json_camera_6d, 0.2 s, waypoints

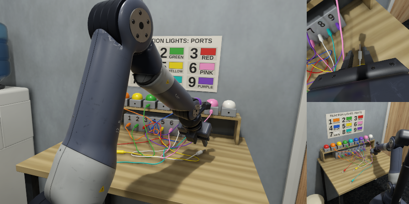R 181 155 783, 36 62 70, 83 14 -55, 31. Base. Camera 1175, 3 -98 -20
{"arm": {"position": [0.181, 0.155, 0.783], "rotation": [0.437, -0.771, 0.463, 0.825, 0.138, -0.548], "gripper": 0.031}, "base": [0.000, 0.000, 0.000]}

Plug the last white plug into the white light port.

{"arm": {"position": [0.178, 0.163, 0.783], "rotation": [0.447, -0.768, 0.458, 0.816, 0.141, -0.560], "gripper": 0.031}, "base": [0.000, 0.000, 0.000]}
